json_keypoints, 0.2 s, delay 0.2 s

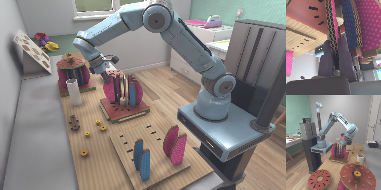R 498 -254 166, -34 19 -92, -49 -87 0, 7. Base. Camera 677 475 540, -38 -76 -53, -89 45 0
{"arm": {"points": [539.0, -276.9, 275.9, 504.4, -242.3, 165.5, 491.1, -265.8, 165.6]}, "base": [0.0, 0.0, 0.000]}

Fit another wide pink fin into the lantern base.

{"arm": {"points": [539.1, -277.4, 264.1, 504.1, -243.6, 153.7, 491.9, -264.8, 153.8]}}
